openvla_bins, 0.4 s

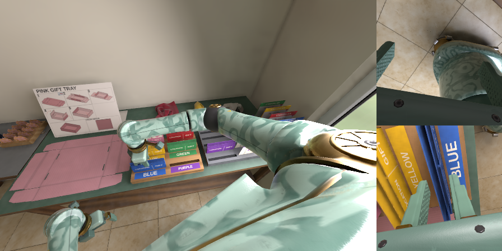R -191 162 575, 0 67 74, 18 73 -66, 27. L -383 441 543, 0 67 74, 85 -39 35, 110. Base. Head -32 48. Camera 1434, 0 -67 -74

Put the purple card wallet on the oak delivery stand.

172 109 126 128 128 128 62 128 128 128 128 128 128 255 128 128 128 128 128
